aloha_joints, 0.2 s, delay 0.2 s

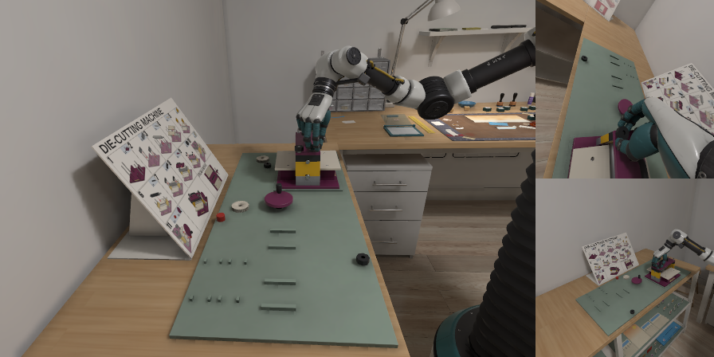R joints 42 39 76 56 -89 -34, 562 -454 144, 0 0 -100, 87 49 0, 16, tips 14 31 124, 23 62 125, 6 62 125, -10 43 56, -22 42 51. Torso joints 347. Base. Camera 1035 250 455, -37 -82 -44, -90 43 -4
[0.728, 0.688, 1.330, 0.980, -1.547, -0.596, 0.17, 0.014, 0.031, 0.124, 0.023, 0.062, 0.125, 0.006, 0.062, 0.125, -0.010, 0.043, 0.056, -0.022, 0.042, 0.051, 0.347, 0.000, 0.000, 0.000]

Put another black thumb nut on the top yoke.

[0.728, 0.689, 1.329, 0.980, -1.546, -0.596, 0.33, 0.014, 0.023, 0.125, 0.024, 0.071, 0.125, 0.006, 0.070, 0.125, -0.010, 0.041, 0.060, -0.022, 0.041, 0.054, 0.347, 0.000, 0.000, -0.001]
